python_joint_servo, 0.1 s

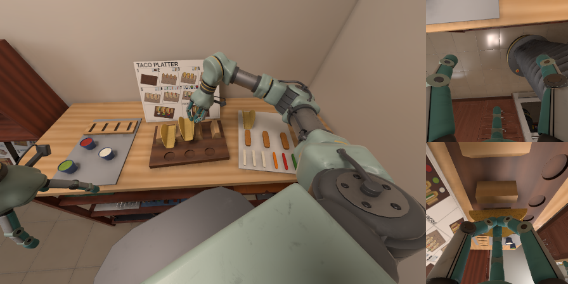R joints 73 45 -64 94 -122 99 67, 562 -200 125, 15 37 -91, -63 75 20, 1, tips 0 -8 146, 7 3 146, -8 6 148. L joints 100 58 -90 128 -118 114 -57, 381 261 168, 0 0 -100, 0 -100 0, 142, tips 0 82 147, 71 -41 147, -71 -41 147. Torso joints 374. Base. Head -29 50. Camera 93 -36 554, 56 -31 -77, -48 -88 0
right.servo_j([1.277, 0.791, -1.117, 1.641, -2.133, 1.724, 1.172])
right.gripper.move(0.001)
right.move_thumb(0.000, -0.008, 0.146)
right.move_index(0.007, 0.003, 0.146)
right.move_middle(-0.008, 0.006, 0.148)
left.servo_j([1.746, 1.017, -1.575, 2.239, -2.067, 1.989, -0.998])
left.gripper.move(0.142)
left.move_thumb(0.000, 0.082, 0.147)
left.move_index(0.071, -0.041, 0.147)
left.move_middle(-0.071, -0.041, 0.147)
torso.move(0.374)
base.move(0.000, 0.000, 0.000)
head.move(-0.502, 0.878)

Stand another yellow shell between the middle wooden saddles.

right.servo_j([1.216, 0.800, -1.100, 1.654, -2.146, 1.667, 1.209])
right.gripper.move(0.000)
right.move_thumb(0.000, -0.002, 0.144)
right.move_index(0.000, 0.000, 0.143)
right.move_middle(0.001, 0.000, 0.143)
